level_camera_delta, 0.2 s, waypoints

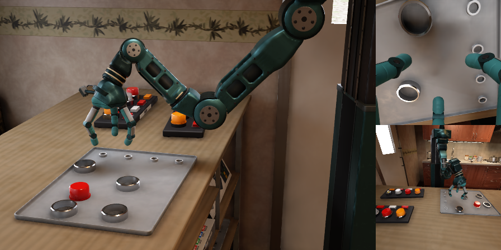R -210 466 1311, 0 100 0, 86 0 51, 83, tips 0 -49 152, 43 25 152, -43 25 152. Base. Camera 1405, 0 31 95, 100 1 0

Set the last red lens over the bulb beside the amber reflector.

R481503445499486500501t500500500i500500500m500500500 B500500500
